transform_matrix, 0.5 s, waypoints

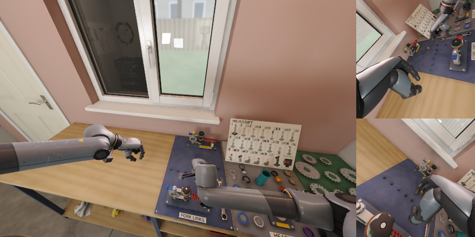R 482 -24 133, 0 2 -100, 100 6 0, 17, tips 17 23 108, 26 68 110, 6 44 75, -13 40 66. L 468 267 232, 0 -1 -100, -73 68 -1, 3, tips 17 -32 123, 25 -60 125, 6 -44 75, -13 -40 66. Base. Camera 137 13 728, 81 12 -58, 15 -99 0
right matrix: -0.062 0.998 0.003 0.482 0.998 0.062 0.015 -0.024 0.015 0.004 -1.000 0.133; gripper: 0.017; thumb: 0.017 0.023 0.108; index: 0.026 0.068 0.110; middle: 0.006 0.044 0.075; ring: -0.013 0.040 0.066
left matrix: -0.682 -0.731 0.004 0.468 -0.731 0.682 -0.008 0.267 0.003 -0.009 -1.000 0.232; gripper: 0.003; thumb: 0.017 -0.032 0.123; index: 0.025 -0.060 0.125; middle: 0.006 -0.044 0.075; ring: -0.013 -0.040 0.066
base: 0.000 0.000 0.000

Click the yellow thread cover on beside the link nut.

right matrix: 0.201 0.979 0.005 0.581 0.979 -0.201 0.007 -0.070 0.007 0.004 -1.000 0.075; gripper: 0.012; thumb: 0.018 0.027 0.107; index: 0.026 0.064 0.108; middle: 0.006 0.043 0.075
left matrix: -0.682 -0.731 0.004 0.469 -0.731 0.682 -0.008 0.267 0.003 -0.009 -1.000 0.232; gripper: 0.004; thumb: 0.017 -0.033 0.123
